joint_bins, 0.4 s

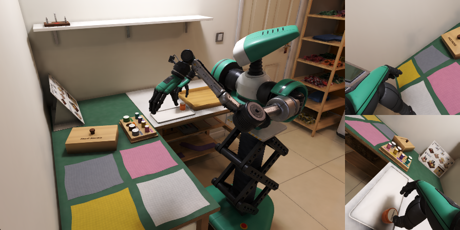R joints -43 14 86 125 84 -86 -38, 128 -552 117, 1 -1 -100, 100 -8 1, 58, tips 15 10 124, 24 83 125, 7 84 125, -10 40 66, -22 39 59. L joints 98 10 -54 81 48 -107 52, 565 -4 376, 0 0 -100, -100 0 0, 96, tips 15 12 123, 21 -106 124, 4 -106 125, -13 -107 122, -28 -104 102. Torso joints 243. Base. Camera 992 795 815, -45 -76 -47, -86 50 0

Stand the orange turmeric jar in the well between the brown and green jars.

130 119 122 117 124 133 109 156 128 128 128 128 128 128 128 128 128 128 128 128 128 128 128 128 128 128 128 128 128 128 255 128 128 128 128 128 128 128 128 128 128 128 128 128 128 128 128 128 128 128
